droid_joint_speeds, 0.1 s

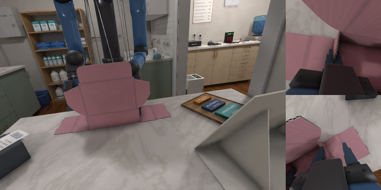R joints -13 -3 107 -10 -77 35, 512 -153 94, 48 -6 -88, -34 -93 -12, 55. L joints -17 -3 93 -10 -59 21, 514 116 21, 53 0 -85, 1 -100 0, 6. Torso joints 831. Base. Camera 1106 72 378, -91 11 -41, 16 98 -8

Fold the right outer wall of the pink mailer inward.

[0.50, 0.09, 0.01, 0.29, -0.59, 0.83, 0.41, 0.00, 0.00, 0.00, 0.00, 0.00, 0.00, 1.00, 0.000, 0.000, 0.000, 0.00]
